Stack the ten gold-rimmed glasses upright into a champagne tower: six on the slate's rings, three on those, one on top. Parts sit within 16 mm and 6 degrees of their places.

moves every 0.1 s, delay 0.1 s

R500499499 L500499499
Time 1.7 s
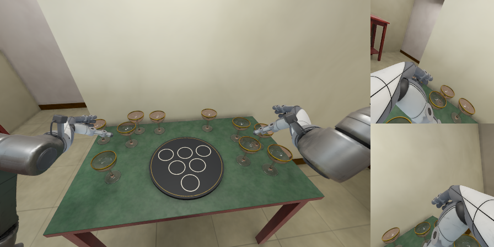C537 R569570347468558575576469557104t509490633i525612635m507613635r489613631e642578268 L421581356551551569578506438103t509510633i525388635m506387635r489387631e380627264

R500496499 L500496499
R500489499e500491500 L500489499e500491501
R500482499e500483500 L500481499e501482500
R500477498e500478500 L500476498e500477500
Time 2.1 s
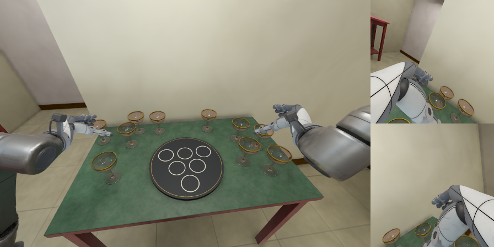C537 R569569347468558574576469557104t509490633i525612635m507613635r489613631e642578268 L421581356551551569578506438103t509510633i525388635m506387635r489387631e380627265

R500477498e500479500 L500477498e500478501
R500480499e500481499 L500480499e501481499
R500487499e500487499 L500488500e502487498
hold
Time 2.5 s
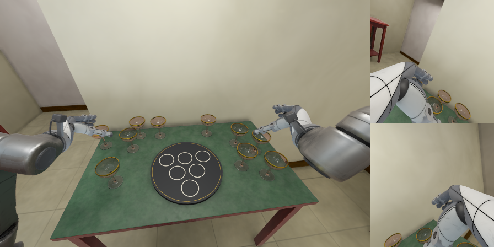C537 R569570347468558574576469557104t509490633i525612635m507613635r489613631e642579268 L421581356551551569578506438103t509510633i525388635m506387635r489387631e380628265

L500499499
hold
hold
hold
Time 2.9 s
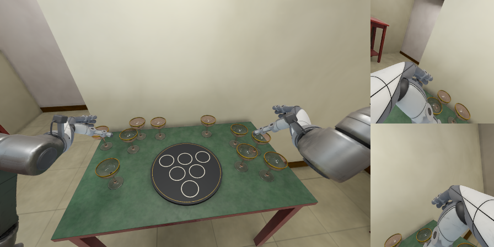C537 R569570347468559574576469557104t509490633i525612635m507613635r489613631e642578268 L421582356551551569578506438103t509510633i525388635m506387635r489387631e380627264

B502497500
R500499499 B509487500
B518475500
B524466500
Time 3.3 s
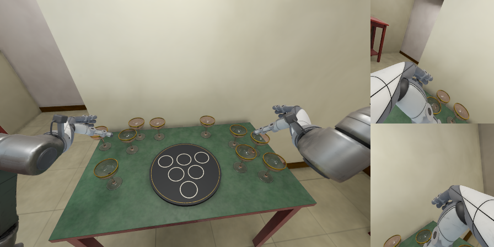C537 R569569348468558575576468557104t509490633i525612635m507613635r489613631e643578268 L421582356552550569578506438103t509510633i525388635m506387635r489387631e380627265

B525464500
B520470500
B511483500
hold
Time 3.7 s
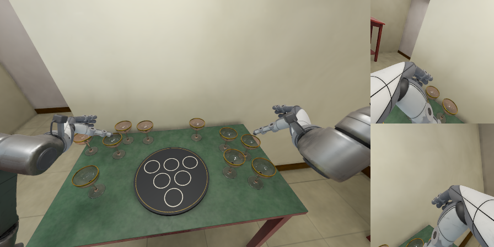C537 R569571347468559574576470557104t509490633i525612635m507613635r489613631e640578267 L420581355551551569578506438103t509510633i525388635m506387635r489387631e378627263

hold
hold
hold
hold
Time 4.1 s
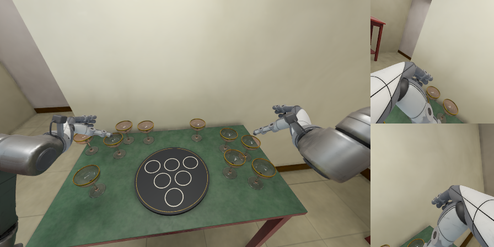C537 R569569347468558575576469557104t509490633i525612635m507613635r489613631e643578268 L421582356552550569578506438103t509510633i525388635m506387635r489387631e381627265

hold
hold
hold
hold
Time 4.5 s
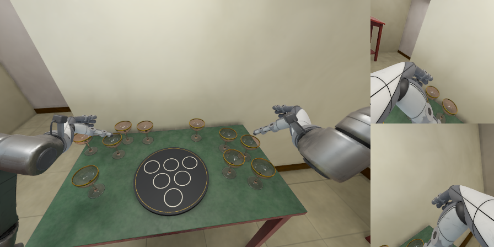C537 R569570347468558574576469557104t509490633i525612635m507613635r489613631e642578268 L421581356551551569578506438103t509510633i525388635m506387635r489387631e380627264

L500500500
L499502505
L497506511499501501500
L495511520497501502500
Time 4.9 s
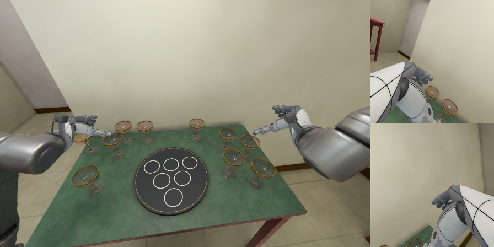C537 R569570347468558574576469557104t509490633i525612635m507613635r489613631e642578268 L420582357551551569578506438103t509510633i525388635m506387635r489387631e380627264

L493515529496502503500e502498510
L492520538495503504500e502496515
L490523544494503505500e501493519
L489524547493503505500e500490523
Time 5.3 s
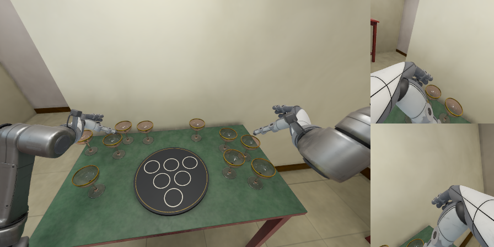C537 R569570347468559574576469557104t509490633i525612635m507613635r489613631e642578268 L417591372551558563575505434103t509510633i525388635m506387635r489387631e380626268

L489525547493503506500e501487526
L489525547492503506500e502486529
L489524548492504506500e504484532
L489524548492504506500e507484533
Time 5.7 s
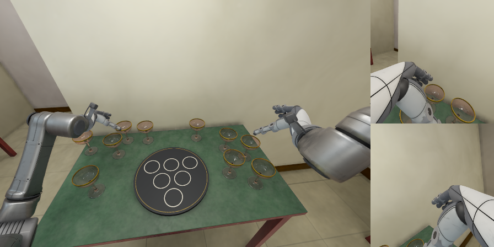C537 R569570347468559575576469557104t509490633i525612635m507613635r489613631e642578268 L413602392549569552571503429103t509510633i525388635m506387635r489387631e380620279

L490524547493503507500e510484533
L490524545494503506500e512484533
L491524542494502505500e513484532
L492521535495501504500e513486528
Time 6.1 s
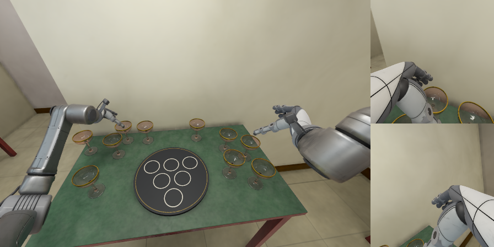C537 R569570347468559575576469557104t509490633i525612635m507613635r489613631e642578267 L409612410546578542567501425103t509510633i525388635m506387635r489387631e384613293

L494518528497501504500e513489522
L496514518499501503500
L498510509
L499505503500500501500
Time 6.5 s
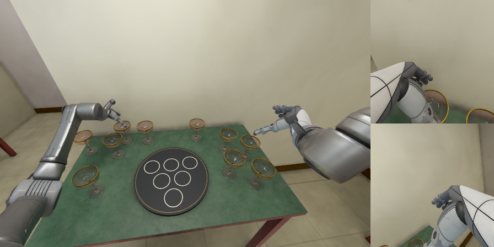C537 R569570347468559574576469557104t509490633i525612635m507613635r489613631e642578267 L406622423543583536564500424103t509510633i525388635m506387635r489387631e388609301

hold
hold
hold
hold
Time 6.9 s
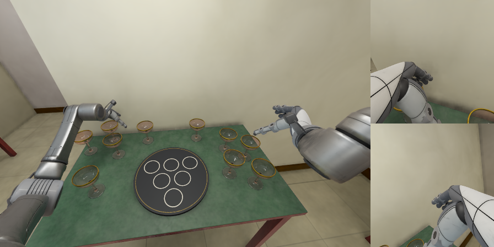C537 R569570347468558575576469557104t509490633i525612635m507613635r489613631e642578267 L406623423542583536564500424103t509510633i525388635m506387635r489387631e389608302

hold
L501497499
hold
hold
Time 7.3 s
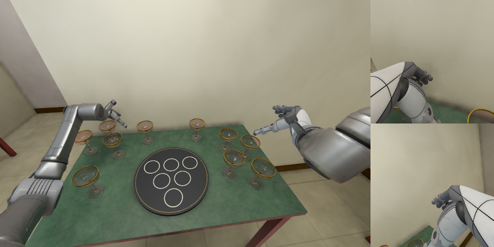C537 R569570347468559574576469557104t509490633i525612635m507613635r489613631e642578267 L406623423542583536565500424103t509510633i525388635m506387635r489387631e389608302

hold
L496497497
L490496495500499500500
L483495494500498499500
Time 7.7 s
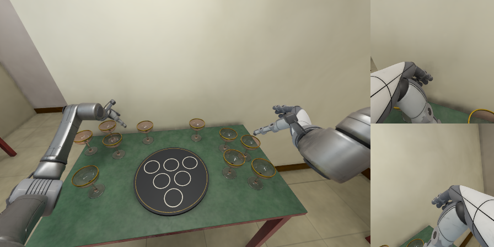C537 R569570347468559574576469557104t509490633i525612635m507613635r489613631e642578267 L405622423542583536565500424103t509510633i525388635m506387635r489387631e388608302

L477495495500497499500
L471497499500496500500e495496499
L468500502500495500500e497495502
L469503505500495500500e498493504
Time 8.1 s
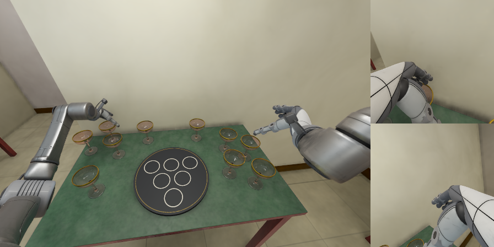C537 R569570347468558575576469557104t509490633i525612635m507613635r489613631e643578267 L394621422541583538568500427103t509510633i525388635m506387635r489387631e385607300

L471504506500496500500e499493505
L477508504500496500500
L485513502
L493518501501498501500
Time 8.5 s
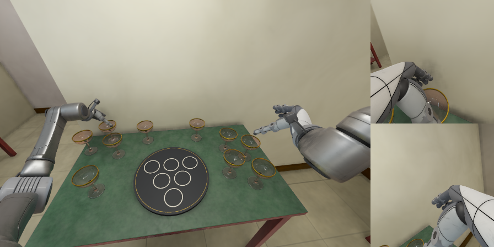C537 R569570347468559574576469557104t509490633i525612635m507613635r489613631e643578267 L383623425540583540572499431103t509510633i525388635m506387635r489387631e384604301

L499520499
L501516499
L500510499500499500500
L500505499
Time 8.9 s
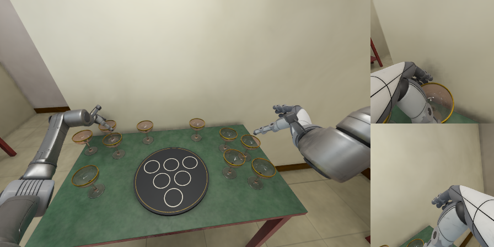C537 R569570347468559574576469557104t509490633i525612635m507613635r489613631e643578267 L381632425538583541573500432103t509510633i525388635m506387635r489387631e385606300

hold
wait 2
L501500499t500497501i500503501m500503500r500504500
L502501499500501501500t501495501i500505501m500505500r500505500
Lm500505500r500505500
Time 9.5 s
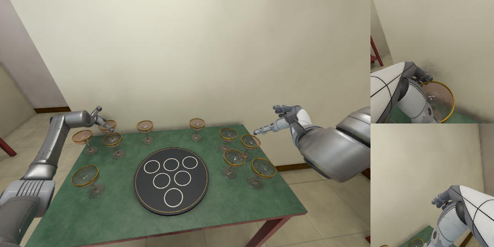C537 R569570347468559574576469557104t509490633i525612635m507613635r489613631e643578267 L381633425538583541574500433103t509509633i525388635m506388635r489388631e385607300

Lt501496500i500503500m500505500r500505500
Lt501497499i500503499m500505500r500505500
Lt501497500i500503500m500505500r500505500
Lt500501500i500504500m500505500r500505500
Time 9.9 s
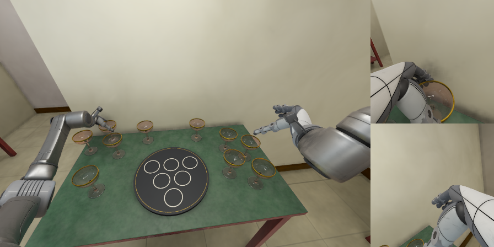C537 R569570347468559574576469557104t509490633i525612635m507613635r489613631e643578267 L382634425538583541573500432092t510503634i525394636m506395635r489395631e385607300

Li500505500m500499500r500505500
Lm500499500r500505500
Lt500494501i500499500m500501500r500502500
Lt501485502i500503501m500505500
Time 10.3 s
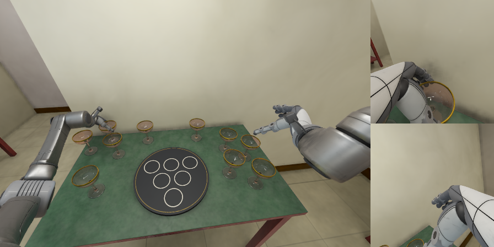C537 R569570347468559574576469557104t509490633i525612635m507613635r489613631e643578267 L382634425538583541573500432092t509505633i525398635m506396635r489402631e385607300

Lt501478501i500509501m500507500
Lt500479501i499513501m500508500
L500497498t500481501m500509500r500501500
R500501501 L500492498t500481501i499513501r500502500
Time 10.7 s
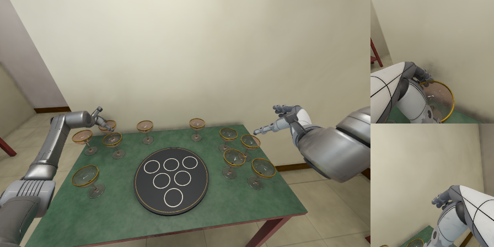C537 R569570347468559574576469557104t509490633i525612635m507613635r489613631e643578267 L382634425538583541573500432087t510500634i525397635m506397635r489402631e385607300

R500504504499500500500 L500485498500501500500t500481501r500501500e501496504
R500508508498499500500 L499474497500502500500t500481501e498492504
R499511512498499500500 L499464495500504500500t499481501r500503500e494488504
R498514515497499500500 L500455491500506500500t499481501
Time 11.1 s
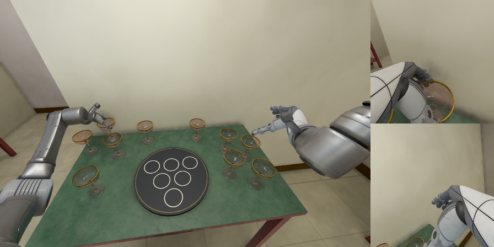C537 R569573350467560573576470558104t509490633i525612635m507613635r489613631e642579268 L381627424539583540572500430087t510500634i525398635m506397635r489402631e384606300

R497516519496499500500 L502449488500507500500t499481501
R497519522495499500500 L505448484500507500500t499480501r500501500e488483500
R497521525494498499500 L510449480500508500500t499480501e490486499
R498523527494498499500 L517454476500509499500t499480501e490489497
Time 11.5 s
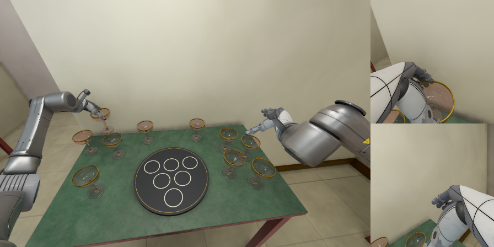C537 R567581359466565568575474561104t509490633i525612635m507613635r489613631e639583271 L383606419542583536565500424087t510501634i525398635m506397635r489403631e379599300

R497523527493498500500 L523458473500510499500t499480501e490491496
R497523527493498500500 L529465469499510500500t499481501e492495494
R497522527493498499500 L533472467500510500500t499481501e494499493
R497522527492498499500 L537480465500510499500t499481501e496504492
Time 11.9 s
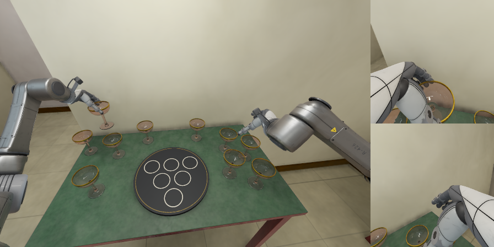C537 R566592371465572560572480566104t509490633i525612635m507613635r489613631e635587276 L393590407546583530554501416087t510501634i525398635m506397635r489403631e374595297

R497523527492497500500 L539487464499511499500t499481501e498507492
R497523528493498500500 L540493464499511500500t498481501e500509493
R497523528493498499500 L541498465499511500500t498481501
R496523527493498499500 L542502465499511499500t498481501
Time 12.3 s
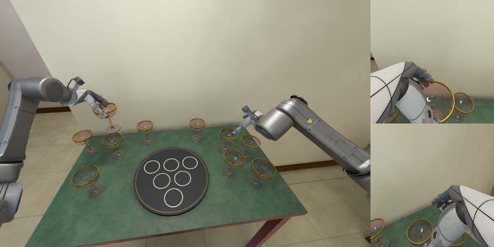C537 R564602384463579549570488571104t509490633i525612635m507613635r489613631e629588283 L410586391550583523541501409087t510501634i525398635m506397635r489403631e372598293

R497522527493498500500 L542505465499511499500t498480501e504514493
R497522526494498500500 L542508465500511499500t498480501e507517493
R498521524495498500500 L542511466500512499500t498481501e507517493
R498518520496499500500 L541513467499512499500t498481501e508516494
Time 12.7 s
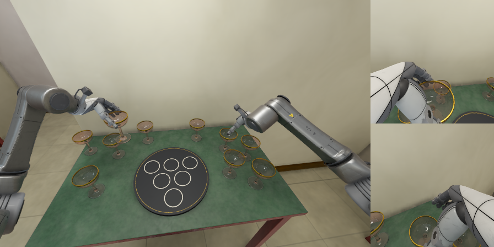C537 R562612394462584540567495574104t509490633i525612635m507613635r489613631e622590290 L425588378553583516528501404087t510501634i525398635m506397635r489403631e373604289

R498516516497500499500 L541514467499511499500t498481501e509516495
R498514513498500499500 L541515467499511500500t498481501e509518494
R499512509498499500500 L540517467499510500500t498481501e511518494
R500508506 L540518468500510499500t497481501e512518494
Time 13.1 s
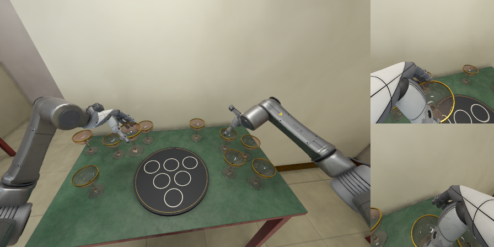C537 R561620402462586534566499575104t509490633i525612635m507613635r489613631e616591295 L445595362555583506511500401087t510501634i525398635m506397635r489403631e376611285

R501506503499500500500 L541519467500510499500t497481501e512518493
L540520468499510500500t497481501e514518495
R500500499 L539520469499510500500t497480501
L539521469500509499500t497480501
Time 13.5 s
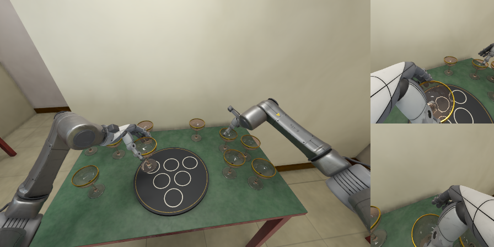C537 R561623404462587533566500575104t509490633i525612635m507613635r489613631e614591296 L462605348555583498496500400087t510501634i525398635m506397635r489403631e381618282

L537522469500508499500t497481501e516519491
L535522470499508500500t497481501e518520492
L533520472500507500500t497481501
L528519477500505500500t497481501
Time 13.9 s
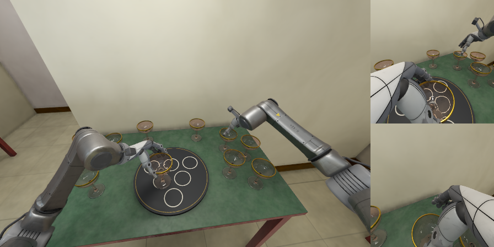C537 R561623404462587533566500575104t509490633i525612635m507613635r489613631e614591297 L475613337555583492486500401087t510501634i525398635m506397635r489403631e387626278

L522516481500504499500t497481501
L514512487500503499500t497481501
L508508492500502500500t496481501
L504504496t496481500r501501500
